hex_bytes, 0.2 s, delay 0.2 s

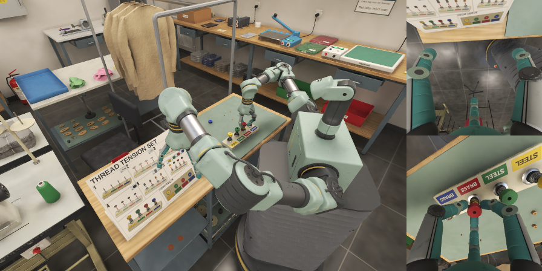R 225 772 982, 0 100 0, -98 0 20, 28, tips 0 -21 147, 19 11 147, -19 11 146. L -83 539 486, 0 100 0, 33 0 94, 142, tips 0 82 147, 71 -41 147, -71 -41 147. Base. Camera 1664, -2 66 75, 100 3 0

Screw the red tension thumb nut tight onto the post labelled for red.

8067FB801800804D46F0B80082F7E87C67DF7E98467D27DB800800800800800800000800800800800800800800800800800800800
